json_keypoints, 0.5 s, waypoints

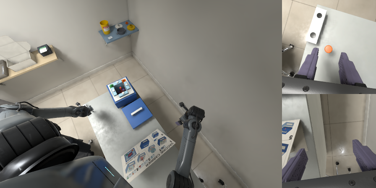R 521 -121 290, 1 3 -100, 97 -24 1, 94. L 122 605 115, 10 41 -91, 97 -25 0, 44. Base. Camera 208 37 1071, 34 26 -91, 61 -80 0
{"right": {"points": [519.1, -124.5, 409.9, 465.5, -107.3, 289.5, 576.2, -134.6, 290.3]}, "left": {"points": [109.8, 556.1, 223.5, 153.0, 597.3, 114.6, 91.4, 612.9, 114.6]}, "base": [0.0, 0.0, 0.000]}

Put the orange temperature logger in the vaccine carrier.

{"right": {"points": [519.3, -124.4, 409.9, 465.7, -107.1, 289.6, 576.3, -134.4, 290.4]}, "left": {"points": [109.4, 560.0, 215.3, 152.6, 601.3, 106.5, 91.1, 616.8, 106.5]}, "base": [0.1, -0.2, 0.000]}
